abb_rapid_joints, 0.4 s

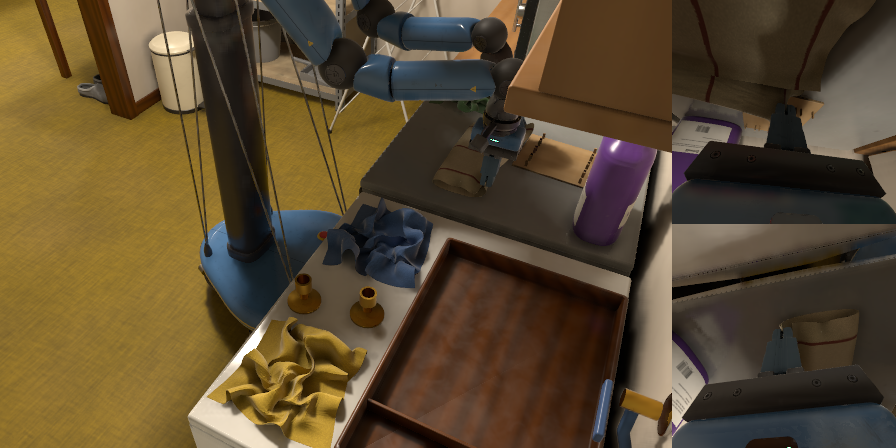R joints -8 33 67 0 -100 -81, 624 -138 904, 0 0 -100, -100 1 0, 2. L joints -17 19 86 -8 -77 16, 637 81 910, 48 0 -88, 0 100 0, 2. Torso joints 726. Base. Camera 757 -1108 1610, -33 66 -67, 89 45 0
T_ROB_R: MoveAbsJ [-8.1,33.3,67.0,-0.1,-100.1,-81.4], vmax, fine, tool0;
T_ROB_R: g_MoveTo 2.2;
T_ROB_L: MoveAbsJ [-16.5,18.9,86.2,-7.8,-77.5,16.2], vmax, fine, tool0;
T_ROB_L: g_MoveTo 2.1;
Set_torso [725.7];
Set_base [0.0,0.0,0.0];

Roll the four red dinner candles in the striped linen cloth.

T_ROB_R: MoveAbsJ [-8.3,31.5,71.1,-0.2,-102.5,-81.2], vmax, fine, tool0;
T_ROB_R: g_MoveTo 3.0;
T_ROB_L: MoveAbsJ [-17.6,14.7,91.7,-9.6,-74.7,17.2], vmax, fine, tool0;
T_ROB_L: g_MoveTo 3.0;
Set_base [0.0,0.1,0.0];
